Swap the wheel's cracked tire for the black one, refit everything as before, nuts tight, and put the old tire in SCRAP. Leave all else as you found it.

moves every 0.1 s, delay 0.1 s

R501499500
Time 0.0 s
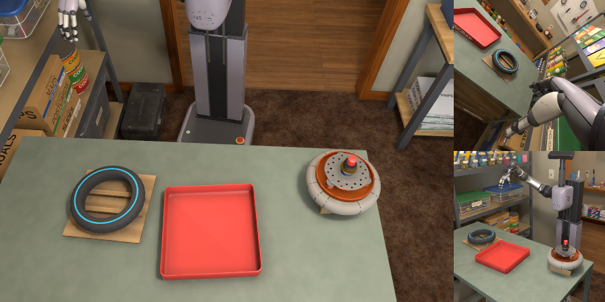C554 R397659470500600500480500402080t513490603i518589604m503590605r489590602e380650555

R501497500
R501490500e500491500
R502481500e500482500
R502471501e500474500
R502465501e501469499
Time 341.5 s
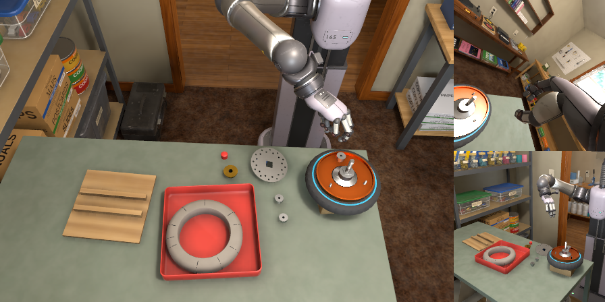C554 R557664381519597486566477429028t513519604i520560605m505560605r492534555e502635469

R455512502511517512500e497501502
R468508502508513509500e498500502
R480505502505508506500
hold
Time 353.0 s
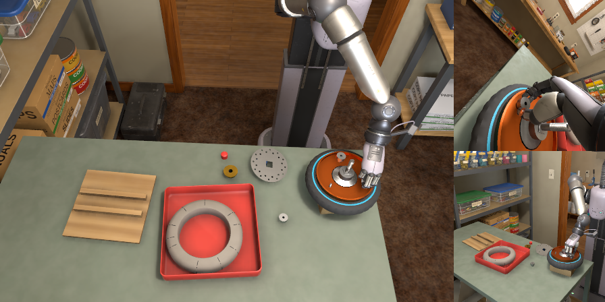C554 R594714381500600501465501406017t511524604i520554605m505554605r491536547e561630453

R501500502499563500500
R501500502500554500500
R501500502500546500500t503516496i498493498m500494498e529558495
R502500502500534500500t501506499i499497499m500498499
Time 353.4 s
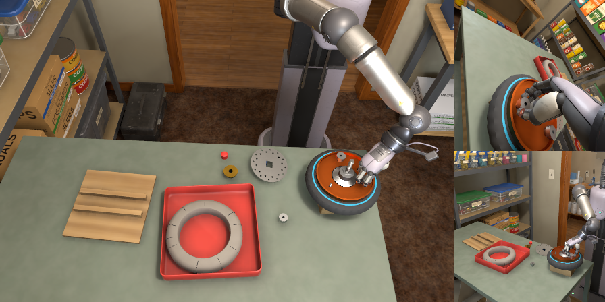C554 R594714381500600500412500453017t511523604i520552605m505553605r491536547e571645450

R501500503500521500500t500499500i500501500m500501500
R500500502500501500500t500498500i500501500m500501500e495504497
R500499502500483500500t500496500i500502500m500502500
R500498502500471500500t500496500i500503500m500503500
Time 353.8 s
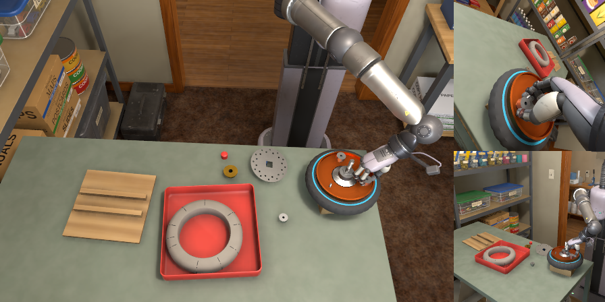C554 R594715381500600500402500480021t511522604i521555605m505556605r491536547e576657449

R500497502500464500500t500497500
R500498502500453500500t501499500i500502500r500499502
R501499502500441500500i500502500r500499504e456456504
R500499503501432500500m500501500r501499504
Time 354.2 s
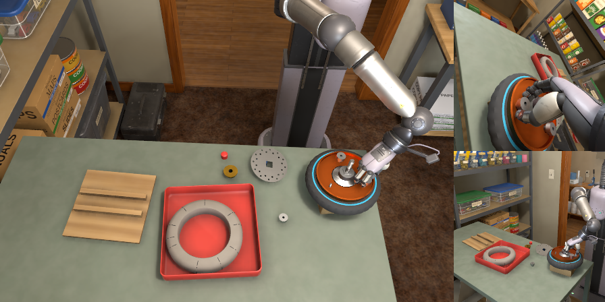C554 R594714381500600499416499446027t511518604i521558605m505559605r491536548e567645448

R501499504501427500500r501499505e442471505
R501499504501425500500i499500500r500499504e440484504
R501499503500426499500r500499503e438498502
R501499502500431499500r500500502
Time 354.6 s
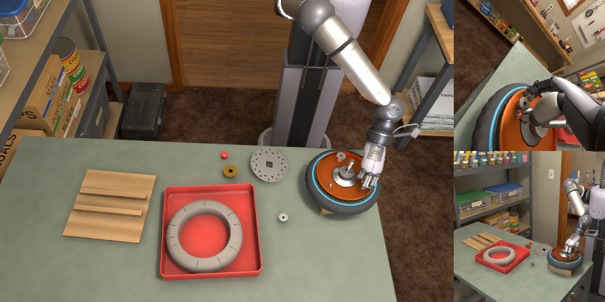C554 R593714381499600500476500403028t512518604i520559605m505560605r492534553e550634450

R500499501499438499500
R500499500499444499500e451537496
R500499499499447499500
R499499499499447500500
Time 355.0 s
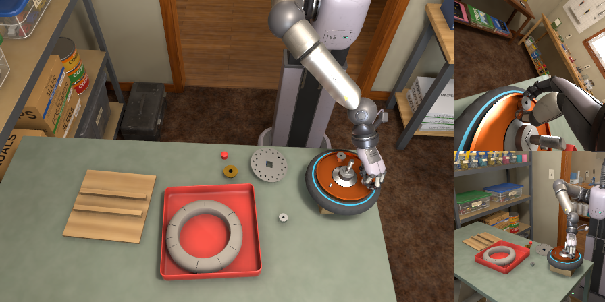C554 R594714382500600501545501411028t512518604i520559605m505560605r492534555e533639449

R498499499499444500500
R499499500499441500500t501502500i500498500m500498500
R500499501499440499500t501505500i500495500m500495500e519546490
R501500501499442499500m500495500
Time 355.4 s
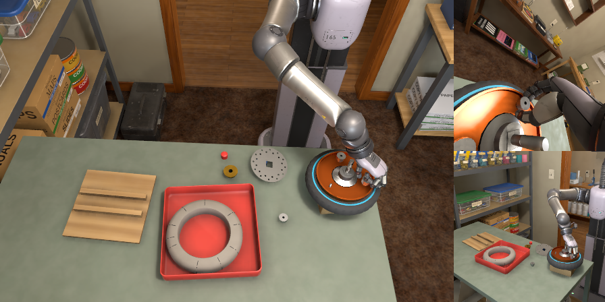C554 R593714381499600501587501450027t512519604i520559605m505559605r492534555e526656447

R501500501500445499500t500504500i501500500m500495500
R501500502500458499500t500499500i500498499m500499499
R501499503500474499500t500506498i499494498m500497498r500500499
R500499503499500500500t501514496i499491498m500494497r500500497
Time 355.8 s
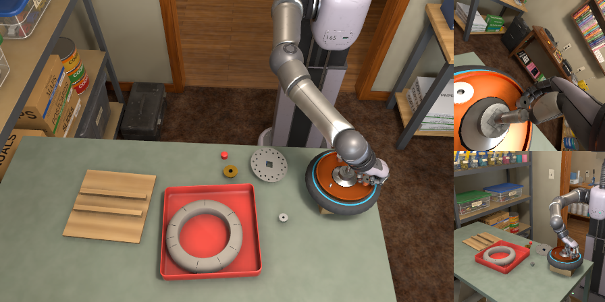C554 R593714381499600500600501507021t513523604i520557605m505555606r492534555e540665443

R499499502499523500500i499494499
R499498502499539500500e448488508
R500499502500550499500t501514496i499493498m500494498r500500498
R501499502500556499500t502515495i499492497m500492497r500500498
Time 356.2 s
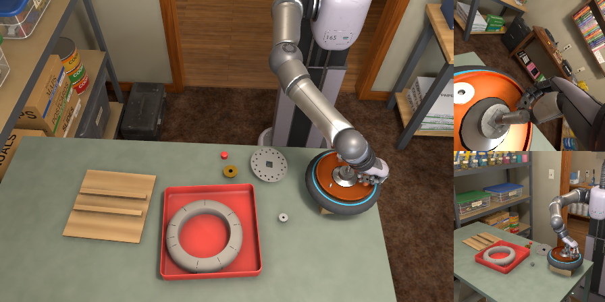C554 R593714381499600500600501496018t512524604i520555605m505555605r492534553e535664444

R501499502500558499500t503517494i499490497m500491496r500500498
R501499503499557499500r500500498
R502499503499555499500m500491497r500500498
R502499503500554498500r500501498
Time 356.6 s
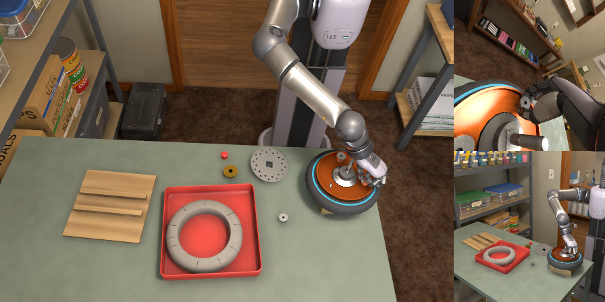C554 R593714381498600500580501440017t512525604i521554605m505554605r492534550e526652447

R501499502500554498500
R501499502500558499500
R501498501499564500500t505517494r500501499e561472508
R501498501499569501500
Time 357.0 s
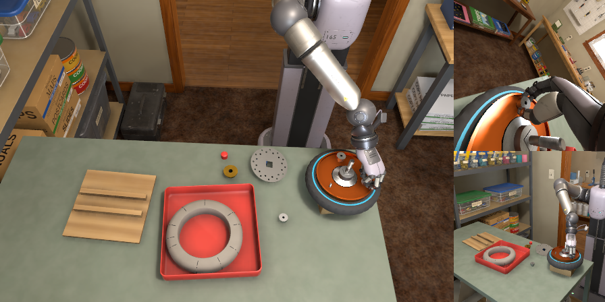C554 R593714382500600501533501406017t511525604i521554605m505555605r492535548e539634450

R501498501499573501500
R501498501499575500500
R501499500499576500500e554534495
R502499501499569500500
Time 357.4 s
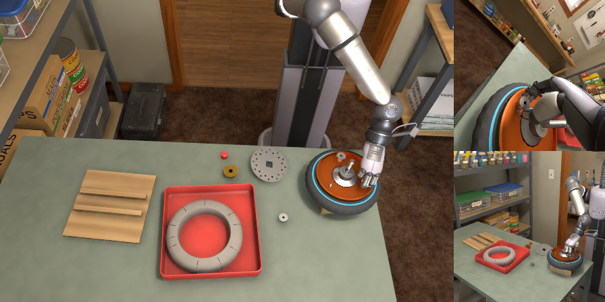C554 R593714381500600501458501409017t513524604i521554605m506554605r492536548e558633451

R502499501500560500500e537550493
R502499501500551500500t505520494i498493498m499493497r500501499
R502499501500542500500t503512497i499496499m500495498
R502499502500530500500t501502500i500499500m500499500r500499500
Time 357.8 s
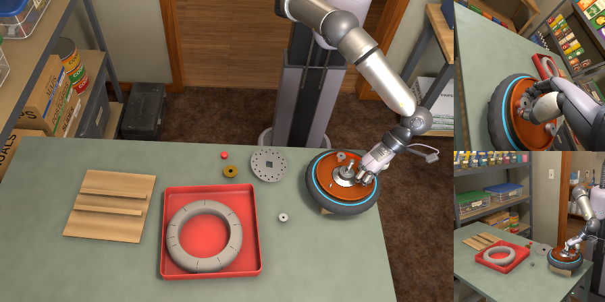C554 R594714381500600500410500457017t512523604i520553605m505553605r492536547e571647449

R501499502500513500500t500499500i500501500m501501500r500499501e508524498
R501499501501494500500t501497500i500502500m500502500
R500499502501478500500t501496500i500503500m500503500
R500499502500468500500
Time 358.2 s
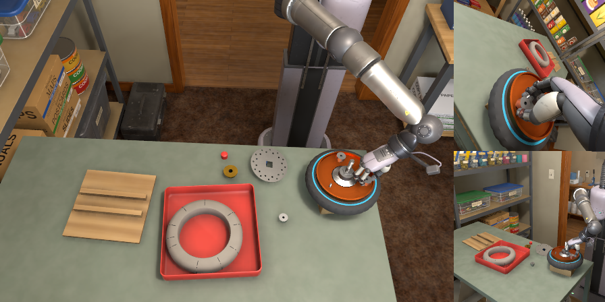C554 R594714381500600500403500478021t512522604i521555605m506556605r492536548e575656449

R500499502500460500500t500499500e464456501
R500499502500448499500i500502500m500502500r500499503
R500499502501437499500r500499504
R501499503501429499500i499502500r500498505e446464505
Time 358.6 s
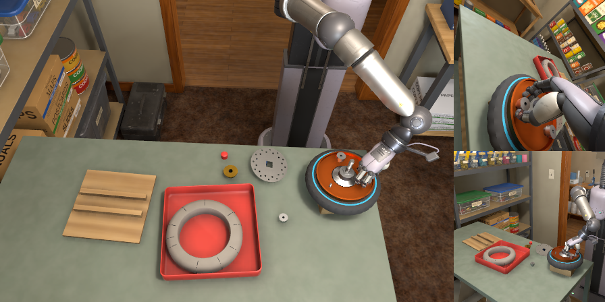C554 R594714381499600500419499441026t512519604i521558605m506558606r492535548e566643448

R501499504501426500500r500499504
R501500504500425500500e439490503
R501500504500428500500e440503501
R501499502499434499500r500500501e443516499
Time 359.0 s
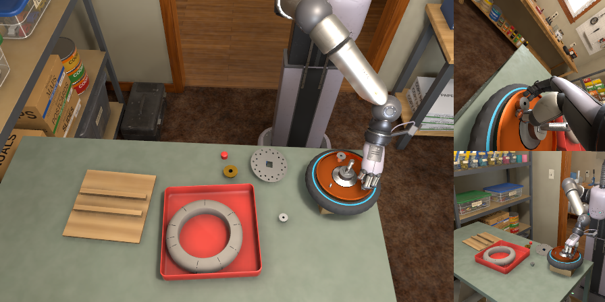C554 R593714381499600501484501401027t512519604i520560605m506560606r492534554e549634450

R500499501499441499500r500500501
R500499500499445499500r500500501e452544495
R499499499499447500500
R498499499499446500500
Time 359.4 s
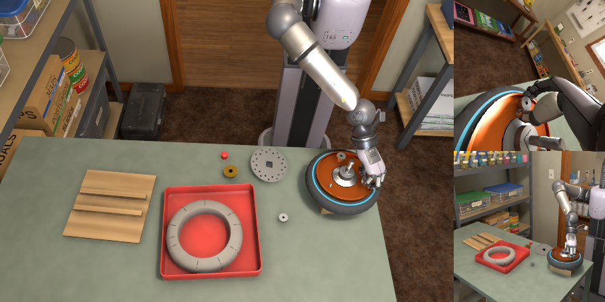C554 R594714382500600501550501413027t512519604i520560605m506560606r492534555e532641449

R498499499499443500500
R499499500499441499500t500504500i500495500m500494499
R500500500500441499500
R501500501500442499500t500504500i500495500m500494500
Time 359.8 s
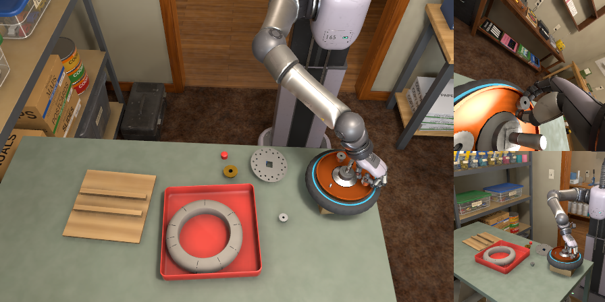C554 R593714381499600501590501456026t512520604i520559605m506558605r492534555e527657446

R502500502500449499500t500504500i500500499m500501500
R501499503499463499500t501502499i500497499m500499499
R501499504499479499500t501510497i499493498m500495498r500500498
Rt502516495i499491498m499491497
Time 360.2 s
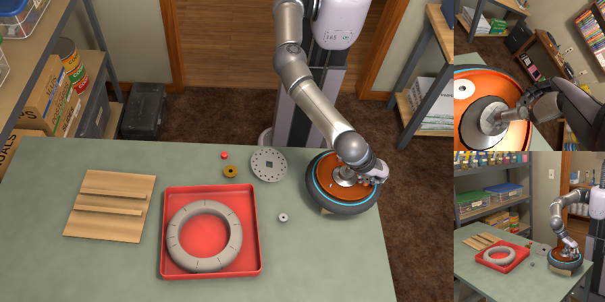C554 R593714381500600500599500511021t512523604i520557605m505556605r492534555e542665443

R500499502500496500500t501516495i499491498r500500497
Rt502518494m500492497
Rr500500498
Rr500500498
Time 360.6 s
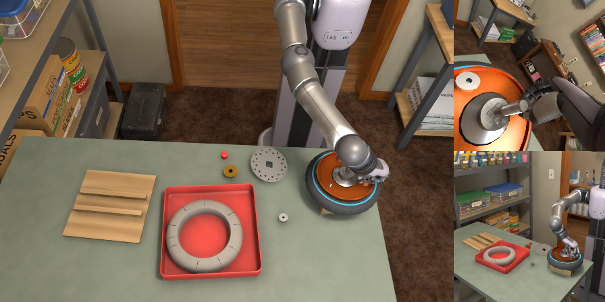C554 R593714381501600500598499519017t512524604i520555605m505554605r492534552e546666443

Rr500500498
R500499502500506501500
R500499501500520501500r500501498e465497503
R500499502499535501500
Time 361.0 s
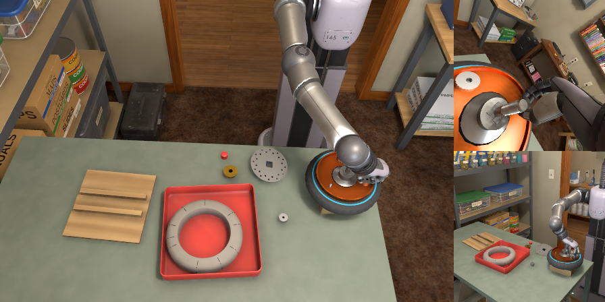C554 R593714381500600500598500519017t512524604i520555605m505554605r492534550e546666443

R500498502499546500500
R500498502499553499500r500501498
R501499502500557499500
R501499503500558499500e485452511
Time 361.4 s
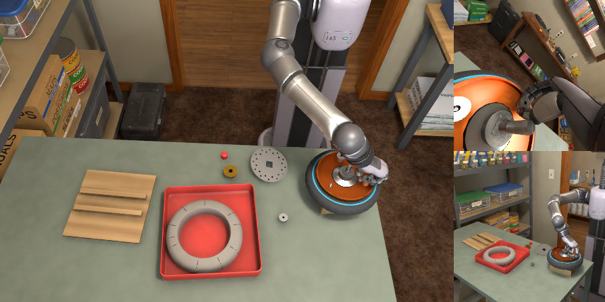C554 R593714381498600500597501477017t512525604i521555605m505555605r492535548e530661445

R502499503499557499500
R502499503499555498500
R502499503499553498500
R501499502500554499500e552451509
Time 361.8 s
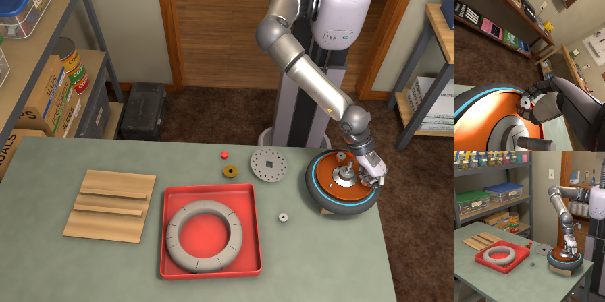C554 R593715381499600500565501424017t512525604i521555605m505555605r492536547e529645448

R501499501500560500500m499490496r500501500
R501499501499566500500e561479506
R501498501499571501500
R501498500498574501500
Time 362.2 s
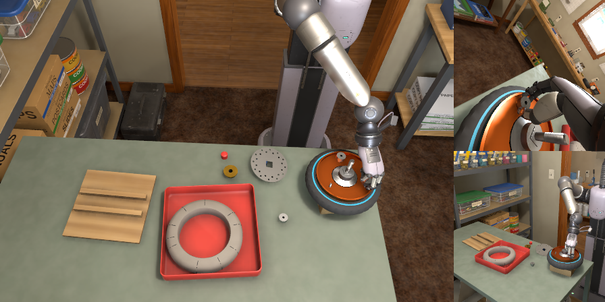C554 R594715382500600502509502400017t511525604i521555605m505555605r492536547e546631451

R501498500499576501500e557525497
R501499500499574501500
R501499501499565500500e541546492
R501499501500556500500
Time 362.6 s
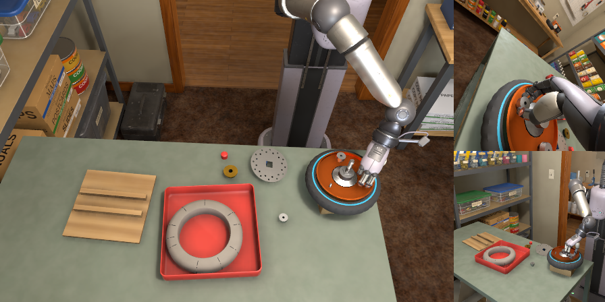C554 R594715381500600500434500425017t512524604i520554605m504554605r492536547e564637450

R501499501500549500500t503516495m500493497
R501499502500537500500t501508498i499497499m500497499
R501499502500524500500t501500500i500501500m500501500e518541500
R501499501500505500500t500498500i500502500m500501500
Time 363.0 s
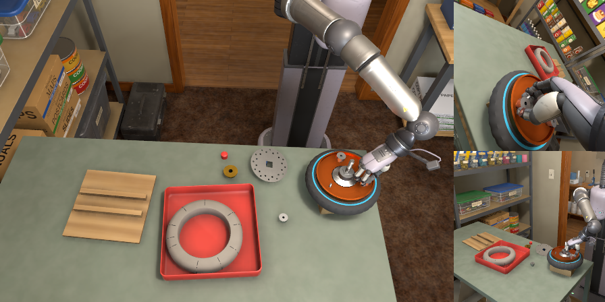C554 R594715381500600500404500472018t512524604i520554605m504554605r492536547e575653449

R500499501500486500500t501497500i500502500m500502500
R500499501500473500500t501497500i500502500m500502500
R500499502500464500500i500502500
R500499502501454500500i500502500r500499502e462457501
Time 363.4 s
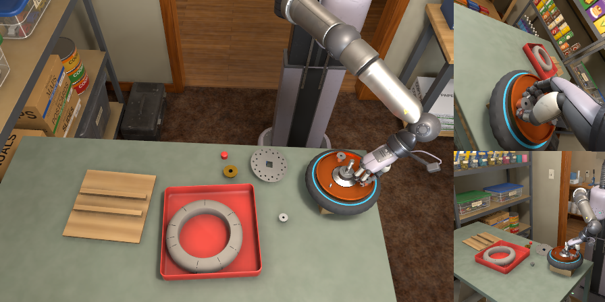C554 R594715381499600499405499467023t512521604i520557605m504557605r492536547e572652449

R500499502501442500500m500501500r500498505
R500499502501432500500m501501500r500498506
R500499503500427499500t500499500m501501500e443469505
R500499504500425499500
